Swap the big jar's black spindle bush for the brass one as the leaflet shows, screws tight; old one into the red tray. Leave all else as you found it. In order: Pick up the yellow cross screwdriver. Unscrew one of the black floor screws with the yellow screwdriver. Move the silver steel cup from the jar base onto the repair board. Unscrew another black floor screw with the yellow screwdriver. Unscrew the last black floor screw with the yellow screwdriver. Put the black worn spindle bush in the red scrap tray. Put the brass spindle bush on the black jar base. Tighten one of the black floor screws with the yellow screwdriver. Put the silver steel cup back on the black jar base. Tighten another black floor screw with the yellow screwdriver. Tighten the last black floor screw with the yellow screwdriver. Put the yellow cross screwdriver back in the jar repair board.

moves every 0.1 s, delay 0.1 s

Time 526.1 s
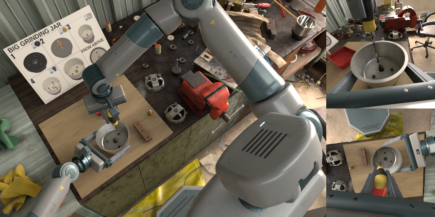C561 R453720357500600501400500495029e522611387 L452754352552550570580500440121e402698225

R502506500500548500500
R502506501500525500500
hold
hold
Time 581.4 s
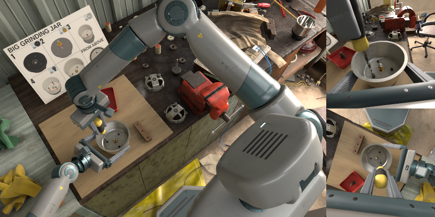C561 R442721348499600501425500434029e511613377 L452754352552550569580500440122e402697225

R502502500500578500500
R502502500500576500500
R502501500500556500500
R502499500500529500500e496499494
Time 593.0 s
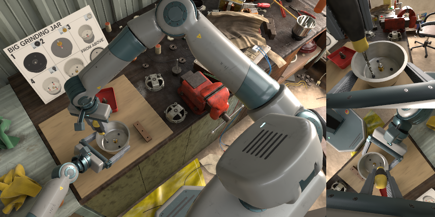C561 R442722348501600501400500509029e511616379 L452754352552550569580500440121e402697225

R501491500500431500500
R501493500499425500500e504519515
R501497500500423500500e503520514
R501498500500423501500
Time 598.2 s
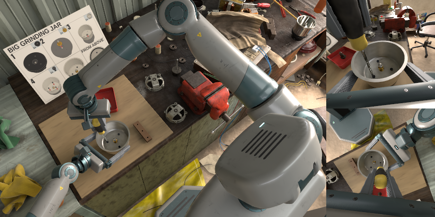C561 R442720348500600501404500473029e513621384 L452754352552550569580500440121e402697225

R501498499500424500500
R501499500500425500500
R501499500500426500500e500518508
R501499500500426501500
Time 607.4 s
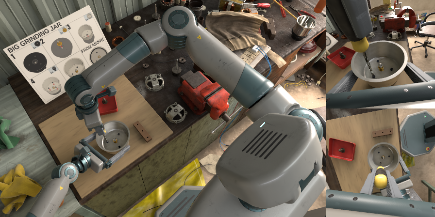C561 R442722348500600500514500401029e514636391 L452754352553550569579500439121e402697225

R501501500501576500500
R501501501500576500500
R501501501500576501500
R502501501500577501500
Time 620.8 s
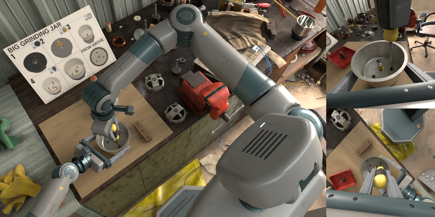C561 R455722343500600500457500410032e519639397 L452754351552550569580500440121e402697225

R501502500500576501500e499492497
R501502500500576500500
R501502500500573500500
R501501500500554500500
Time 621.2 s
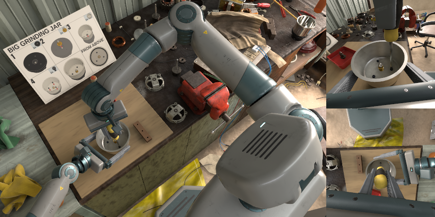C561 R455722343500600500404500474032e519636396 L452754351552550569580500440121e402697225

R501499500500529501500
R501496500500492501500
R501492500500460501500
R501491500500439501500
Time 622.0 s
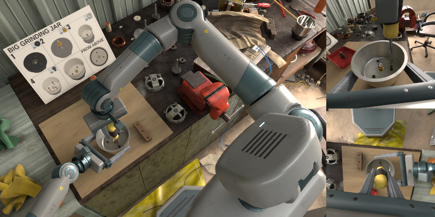C561 R455720343500600500431500428032e519637397 L452754352552550569580500440121e402697224

R501499500500426501500
R502499500500426501500
R502499499500426500500
R502499499500426500500
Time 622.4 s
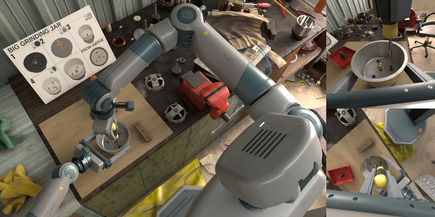C561 R455720343499600500509500400032e520641398 L452754352552550569580500440121e402697224

R501499499500425500500e498509500
R501499500500425501500
R502499500500425500500
R502499500500426500500
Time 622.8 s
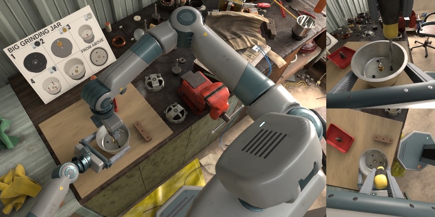C561 R455720343499600499581500441032e520644399 L452754352552550569580500440121e402697225

R502499499500426500500
R502499500500426500500e498506499
R502499500500426501500
R502499500500426501500
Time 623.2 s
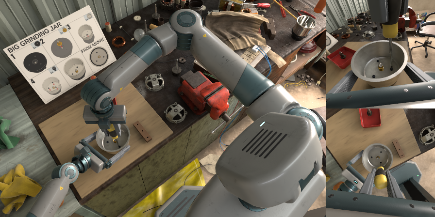C561 R455720343500600499598500522032e519646399 L452754352552550569580500440121e402697225

R502499500500426501500
R502499500501425500500
R501501500501425500500
R501503500501427500500
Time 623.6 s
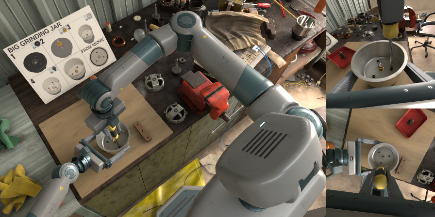C561 R456720343500600499548500588032e519648399 L452754352552550569580500440121e402697224

R501505500500445500500
R502506500e500503500
R502505500500506500500e500501500
R501503499500538501500
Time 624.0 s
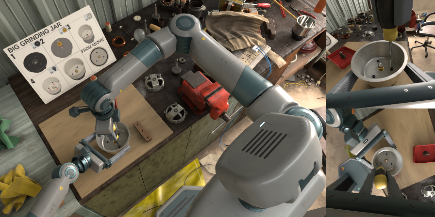C561 R455722343501600500493500600032e519650398 L452754352552550569580500440121e402697224

R501502499500560501500
R501502499500571501500
R501502500500574501500
R501502500499575501500
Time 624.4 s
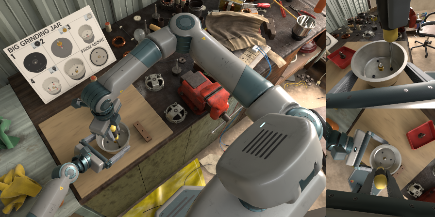C561 R455722343501600500554499584032e519649398 L452754352552550569580500440121e402697225

R501502500499575501500e500498500
R501502500499576501500
R501502500500576501500
R501502500500576501500
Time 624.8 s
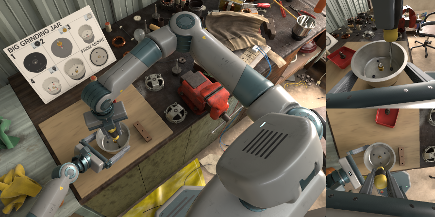C561 R455722343500600500600500504032e519647398 L452754352552550569580500440121e402697225

R500502500500575501500
R500502500500575501500e501495500 L501499500
R500502500500575501500
R501502500500576501500
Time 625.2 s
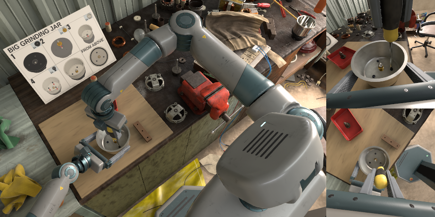C561 R455722342500600500577500436032e519645398 L452754352552550569580500440121e402697225

R501502500500576501500
R501502500500576501500
R501502500500575501500
R501502500500575501500e501494500
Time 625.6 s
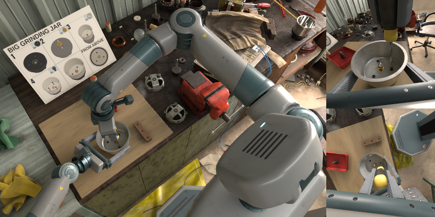C561 R455722343500600500502500400032e519644398 L452754351552550569580500440121e402697224

R501502501500575501500
R501502501500576501500
R501502500500576501500
R501502500500576501500
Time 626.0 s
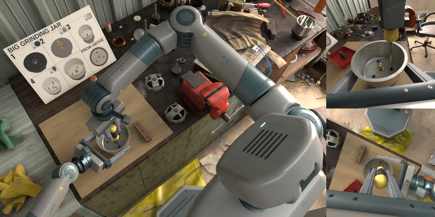C561 R455722343500600501426500433032e519641397 L452754351552550569580500440121e402697225

R501502500500575501500e500494499
R501502500500558501500
R501502500500535501500
hold
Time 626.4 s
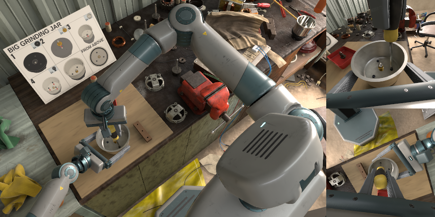C561 R455722343500600501400500502032e519639397 L452754351552550569580500440121e402697224

hold
hold
hold
hold
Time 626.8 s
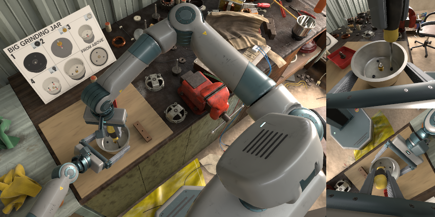C561 R455722343500600501400500510032e518638396 L452754351552550569580500440121e402697224

R501497500499477501500
R501492500499453501500
R501491500499435501500
R502492500500429501500
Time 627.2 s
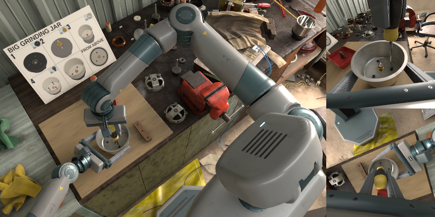C561 R455721343500600500405500470032e519639397 L452754352552550569580500440121e402697224

R502497500500427500500
R502499500500426500500e500506501
R501499500500426500500
R501499500500426501500
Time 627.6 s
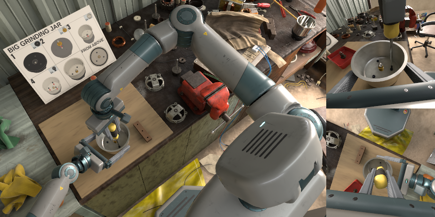C561 R455720343500600500459500409032e519641398 L452754352552550569580500440121e402697224

R501498500500426501500
R502499500500426501500
R502499499500425500500
R502499499500425500500
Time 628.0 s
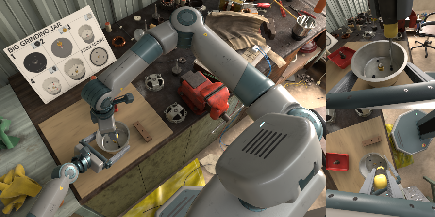C561 R455720343499600499541500409032e520644399 L452754352552550569580500440121e402697224

R501499499500426500500
R501499500500426501500
R502499500500426501500
R502499500501425501500e499505500
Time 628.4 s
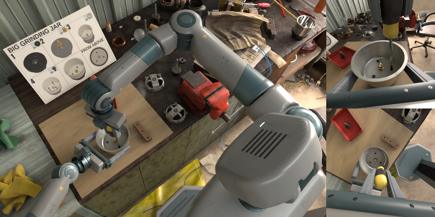C561 R455720343500600499596500471032e520647399 L452754352552550569580500440121e402697224

R502499500501425500500
R502499500501426500500
R502499500500426500500
R501499500500426500500
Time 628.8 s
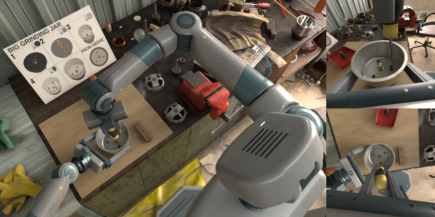C561 R455720343500600500578500562032e519648399 L452754352552550569580500440121e402697224

R501499500500426500500
R502501500500426500500
R502504500501428500500
R502506500501447500500
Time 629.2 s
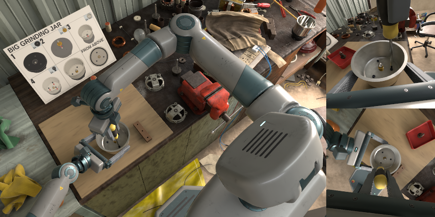C561 R456721343501600500516500599032e519651399 L452754352552550569580500440121e402697224

R501506500500472501500
R501504500500509501500e499501499
R501502500500541500500e499499499
R501502500500562500500
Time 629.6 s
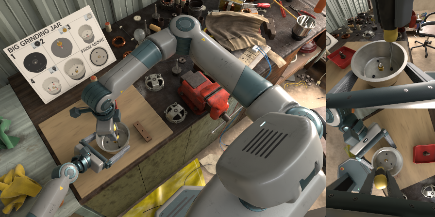C561 R455722343500600500509500600032e519651399 L452754352552550569580500440121e402697224

R501502500500571500500
R502502500500574501500
R502502500500575501500
R501502500500575501500e500498500
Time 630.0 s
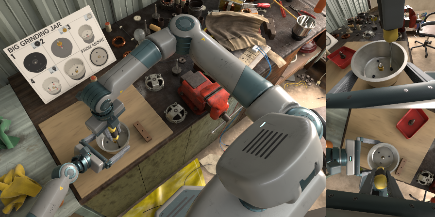C561 R455722342500600500585500553032e519650399 L452754351552550569580500440121e402697224

R501502500500576500500
R501502500500576500500
R501502500500576500500
R501502500500575501500
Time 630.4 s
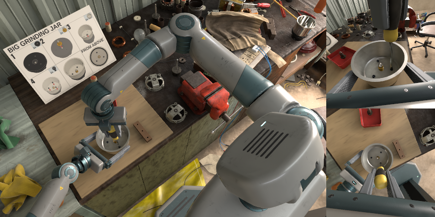C561 R455722342500600500596500471032e519649398 L452754351552550569580500440121e402697225

R502502500500575501500e502496501
R502502500500575501500
R502502501500576501500
R501502501499576500500
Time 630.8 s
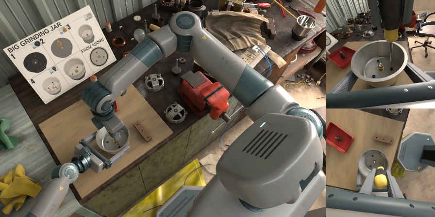C561 R455722342500600500541500409032e519647398 L452754351552550569580500440121e402697224

R501502501499576500500
R501502500500575500500
R502502500500575500500
R502502500500575500500
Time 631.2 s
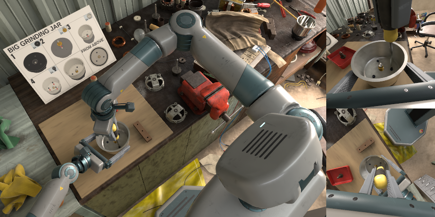C561 R455722343500600500459500409032e519646398 L452754351552550569580500440121e402697224

R502502500500576501500e500494499
R502502500500576500500
R502502500500576500500
R501502500500574500500
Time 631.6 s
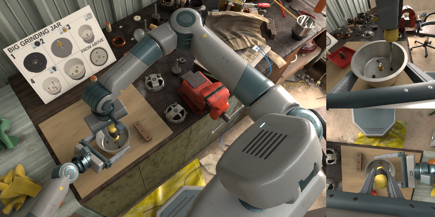C561 R455722343500600500408500462032e519644398 L452754351552550569580500440121e402697224

R502501500500556500500
R502500500
R501496500500495501500
R501493500500463501500
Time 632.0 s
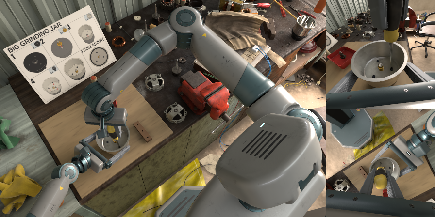C561 R455722343500600501400500504032e519642398 L452754351552550569580500440121e402697224

R501491500500440500500
R502493500500431500500
R502496500500427500500
R501499500500426500500
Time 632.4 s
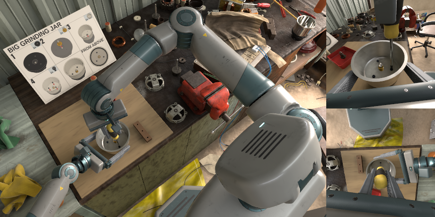C561 R455720343500600500422500437032e519644398 L452754352552550569580500440121e402697224

R501500500500426500500e500505501
R501499500500426500500
R501498499500426501500
R502499499500426501500
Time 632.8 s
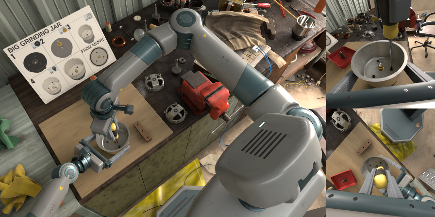C561 R455720343499600500507500400032e519645398 L452754352552550569580500440121e402697224

R502499500500426501500
R502499500500426500500
R502499500500425500500
R502499499500425500500
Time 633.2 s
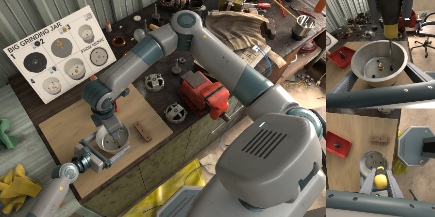C561 R455720343500600499580500439032e520648399 L452754352552550569580500440121e402697224

R501499499500425500500
R501499500500426500500
R502499500501426500500
R502499500501426500500e500502500
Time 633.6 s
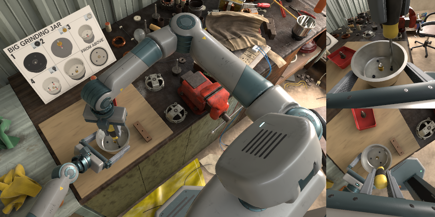C561 R455720343500600499598500520032e519650399 L452754352552550569580500440121e402697224

R502499500500426500500
R502499500500426500500
R502499500500426500500
R502501500500425501500
